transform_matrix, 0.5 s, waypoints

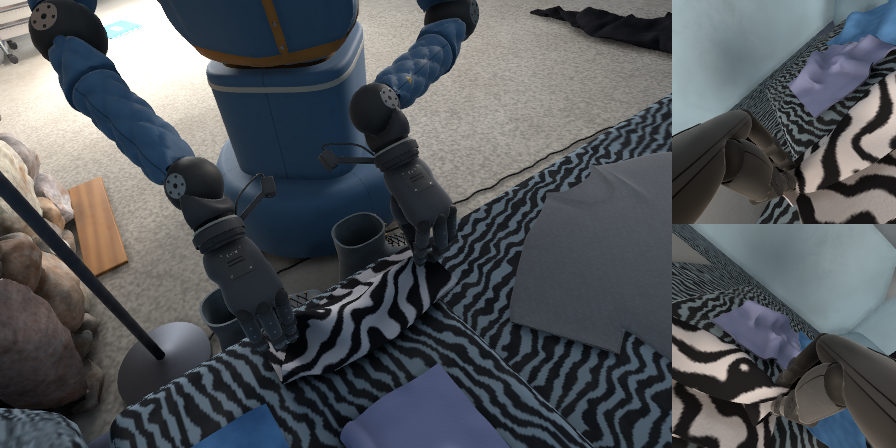R 682 189 363, 18 17 -97, 71 66 24, 1, tips 16 37 125, 24 55 126, 6 53 127, -13 48 121. L 523 357 360, 11 10 -99, -72 -67 -15, 0, tips 15 -37 124, 24 -52 125, 6 -52 126, -13 -48 121. Camera 923 374 826, -67 -24 -70, -22 97 -12
right matrix: -0.684 0.707 0.177 0.682 0.729 0.664 0.166 0.189 0.000 0.243 -0.970 0.363; gripper: 0.001; thumb: 0.016 0.037 0.125; index: 0.024 0.055 0.126; middle: 0.006 0.053 0.127; ring: -0.013 0.048 0.121
left matrix: 0.682 -0.723 0.110 0.523 -0.732 -0.673 0.105 0.357 -0.001 -0.152 -0.988 0.360; gripper: 0.000; thumb: 0.015 -0.037 0.124; index: 0.024 -0.052 0.125; middle: 0.006 -0.052 0.126; ring: -0.013 -0.048 0.121

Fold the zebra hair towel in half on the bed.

right matrix: -0.685 0.707 0.177 0.681 0.729 0.664 0.166 0.189 0.000 0.243 -0.970 0.364; gripper: 0.000; thumb: 0.022 0.075 0.106; index: 0.022 0.033 0.115; middle: 0.006 0.038 0.118
left matrix: 0.681 -0.724 0.110 0.523 -0.732 -0.673 0.104 0.357 -0.001 -0.152 -0.988 0.360; thumb: 0.021 -0.072 0.107; index: 0.022 -0.029 0.115; middle: 0.006 -0.040 0.119
